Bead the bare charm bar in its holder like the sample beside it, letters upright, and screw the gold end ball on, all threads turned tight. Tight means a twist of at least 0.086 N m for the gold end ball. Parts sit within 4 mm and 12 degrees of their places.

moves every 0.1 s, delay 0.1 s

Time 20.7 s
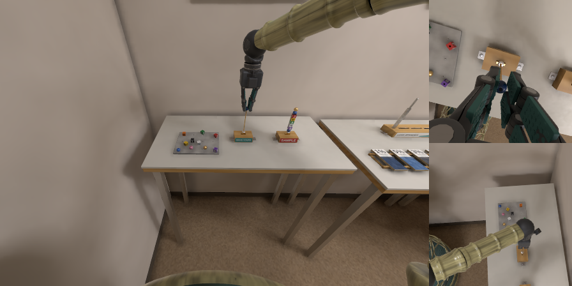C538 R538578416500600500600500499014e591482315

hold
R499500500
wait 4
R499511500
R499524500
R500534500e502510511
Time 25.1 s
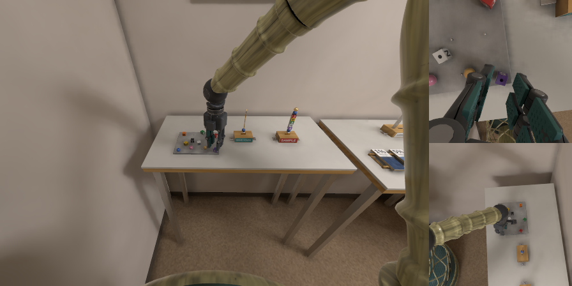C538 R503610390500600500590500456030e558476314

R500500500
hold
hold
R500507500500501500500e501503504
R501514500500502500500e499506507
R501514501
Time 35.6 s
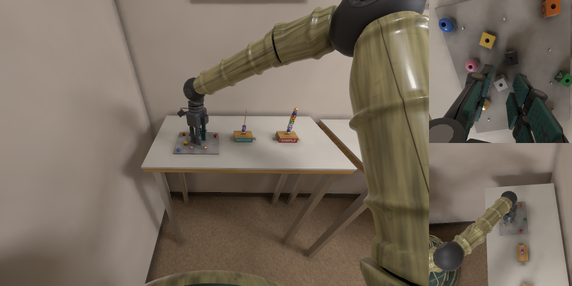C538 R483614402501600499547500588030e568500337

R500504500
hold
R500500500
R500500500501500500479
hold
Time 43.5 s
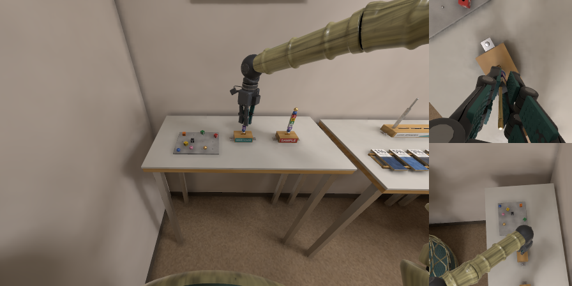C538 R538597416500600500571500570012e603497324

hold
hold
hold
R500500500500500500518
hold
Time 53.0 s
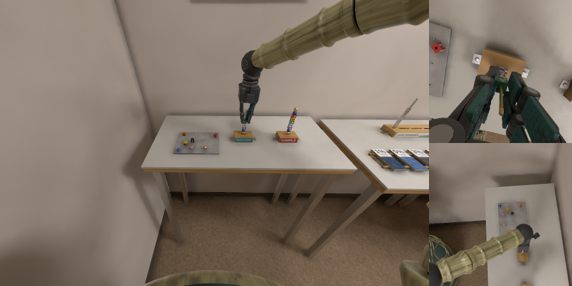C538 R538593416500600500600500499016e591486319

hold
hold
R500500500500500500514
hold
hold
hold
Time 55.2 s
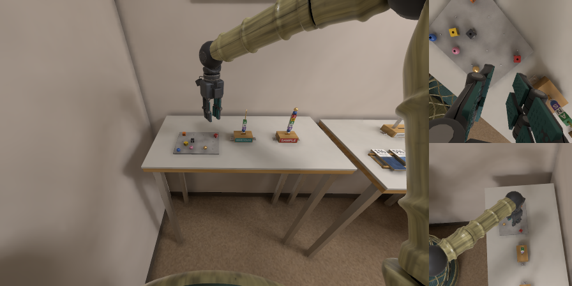C538 R495588407501600500583500556030e573488326

R455524491500483501500e476514516
R455524490500483501500e476515516
R459525491500483500500e477516516
R464526493500485500500
R475526495500488501500
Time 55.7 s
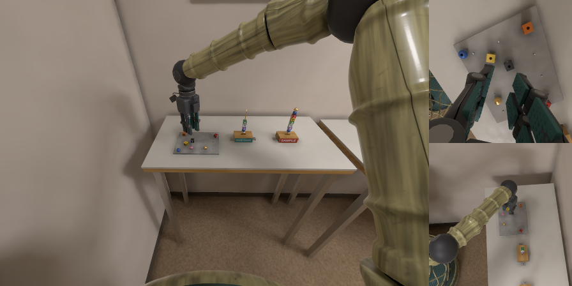C538 R472601402501600500562500579030e559496334

R485524496501491501500
R493517498501495501500
R498512499
R499506500
R500502500
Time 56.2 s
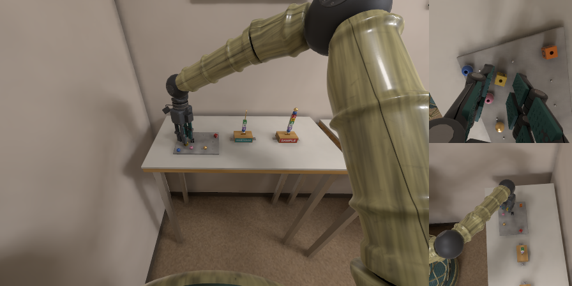C538 R468610401500600500554500584030e556500337

hold
hold
hold
R500507500500500500491
R501514500
R501514500e501508505
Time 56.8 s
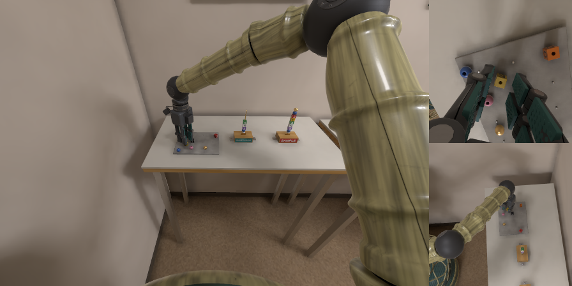C538 R468612401500600500554500584022e556501338

R500510500
R500505499
hold
hold
R500500500500499500489
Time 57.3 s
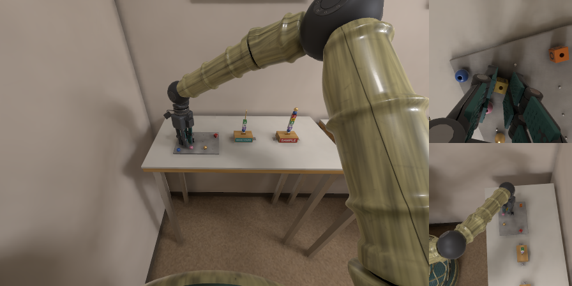C538 R468616401500600500554500584021e556503339

hold
R500500500500500500500
hold
hold
hold
R500485500500501500500
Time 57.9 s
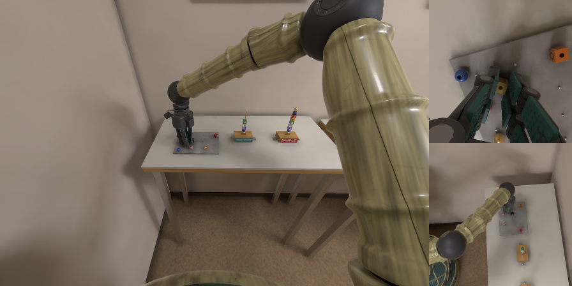C538 R468616401500600500554500584016e556503339

R502470501500503500500
R512460502500509500500
R524460504500515500500e517480484
R535464508499518500500e524482484
R542470510499518500500e525484485
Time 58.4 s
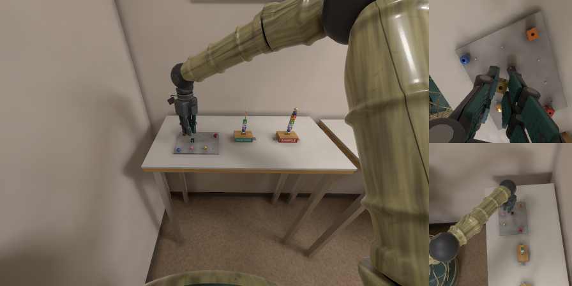C538 R475599402500600501567500574016e561495333

R543472510500518500500e525484484
R544472510500518499500e523485483
R544471510500518499500e522486484
R544471511500518499500
R544472511500518500500
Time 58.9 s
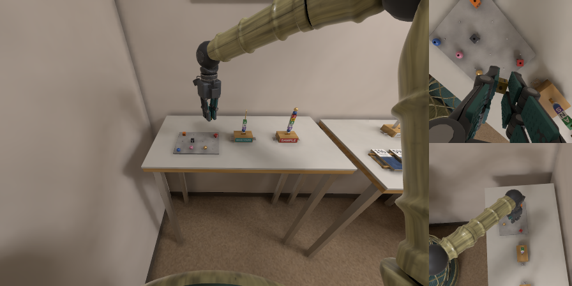C538 R499583408500600500588500547016e574487325

R544473510500518500500
R545475510500518499500e518492486
R546478511499517499500
R547485512499517499500
R545491511500516500500
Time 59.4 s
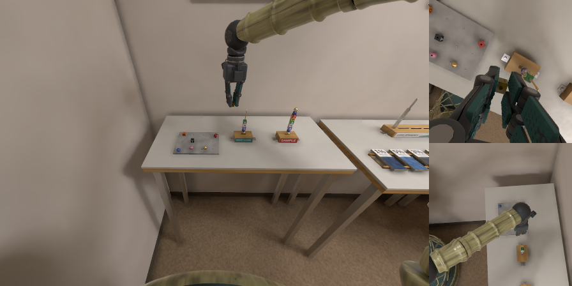C538 R524570414500600500599500516016e585482317

R536501508500512500500
R527508506500508499500e512504499
R516511504500504499500
R506510502
R500506500
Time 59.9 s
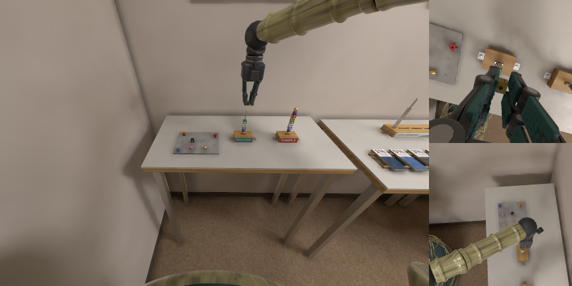C538 R539572418500600500600500499016e592482314

R499503500
hold
hold
hold
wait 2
R499501498
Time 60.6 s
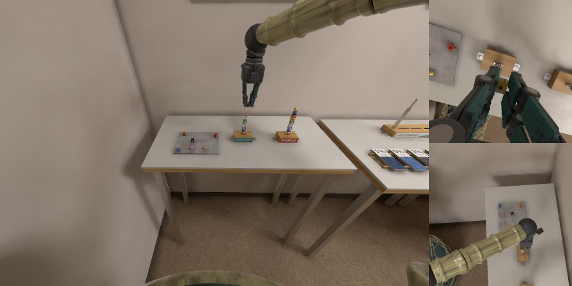C538 R539574418500600500600500500016e592483315

R498502496
R497503496
R497503496
R497504496
R498504497
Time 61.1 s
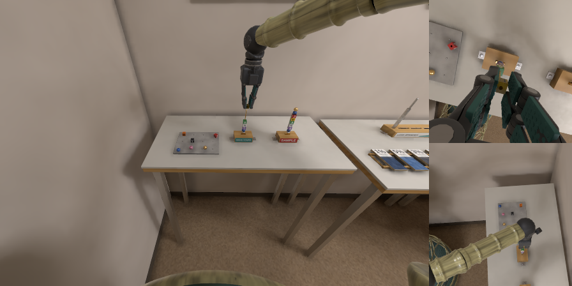C538 R538575416500600500600500499016e592482314

R499504498
R500504500
R500504500
hold
hold
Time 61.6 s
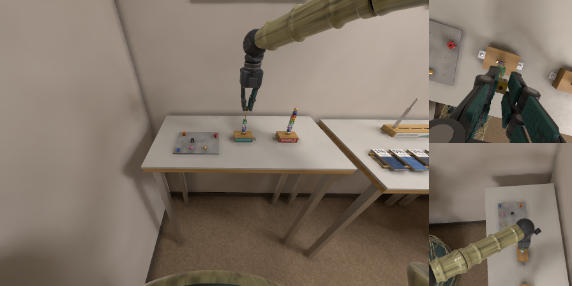C538 R538577416500600500600500500016e592482315

R500500500
hold
hold
hold
R499509500
R499519500
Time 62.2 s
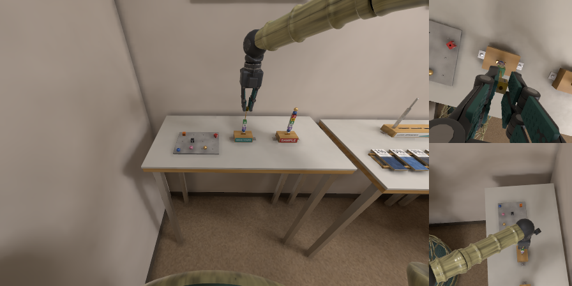C538 R538579416500600500600500500016e592483316

R500525500
R500523500
R499516499e502505505
R499510499e502504504
R500505500e501502502
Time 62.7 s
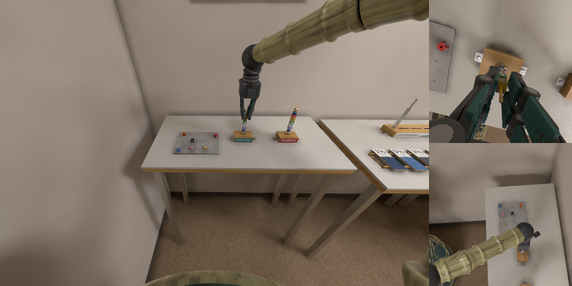C538 R538589416500600500600500500016e592485318

R500502500e500501501
hold
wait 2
R499500500500500500514
hold
hold
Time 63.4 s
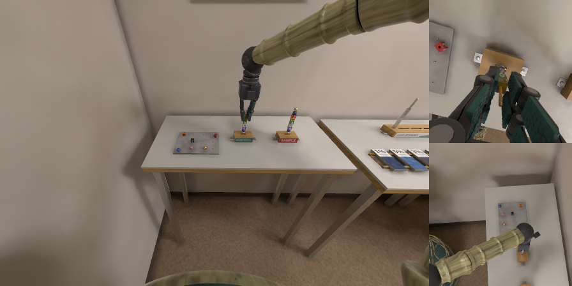C538 R538590416500600500600500500016e592486319

hold
hold
hold
R500485499
R499469500500501500500
R492459500500505500500e494488489
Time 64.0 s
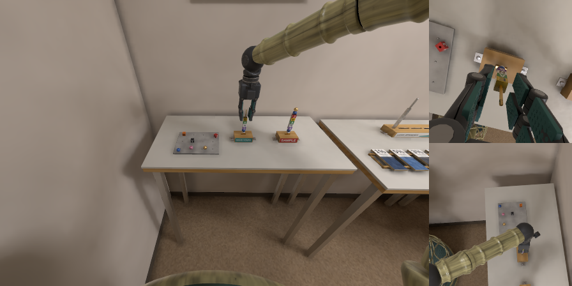C538 R538586416500600500600500499030e591484316

R483461500500509500500e486488492
R469480501500513500500e473491499
R459502502500517500500e463496507
R457521503500519499500e460501512
R461531503500519500500
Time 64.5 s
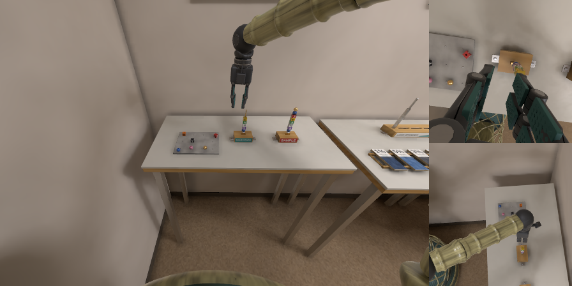C538 R526574416500600500598500480030e581480316

R467538501500518500500
R472541501500518500500
R476542501500518500500
R479541500500518501500
R485536500501516501500e480511511
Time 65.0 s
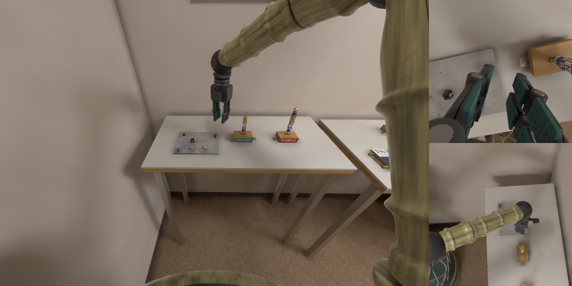C538 R507597417501600499583499445030e558485324

R490531500501512500500e486510510
R496522500500507500500e491507507
R498514500e496505505
R500506499
R500502499
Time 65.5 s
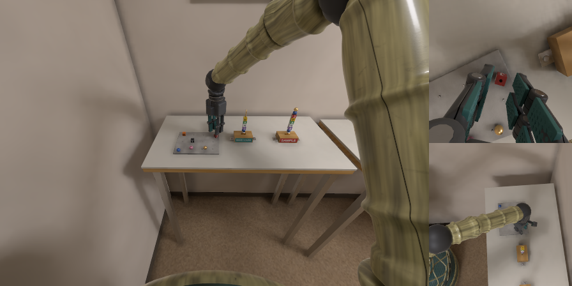C538 R504609417500600500574500433030e554489328

hold
hold
R500507500
R500514500
R500514501
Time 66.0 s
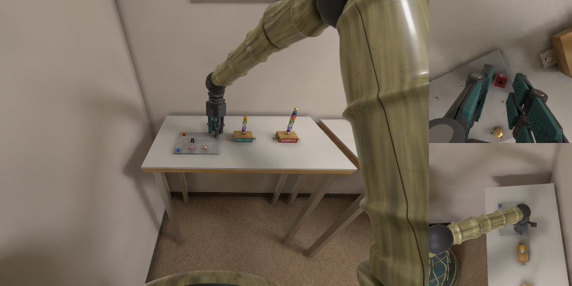C538 R504613417500600500574500433030e553490329

R500509500
R500504499
hold
hold
R500500500500500500480
R500500500
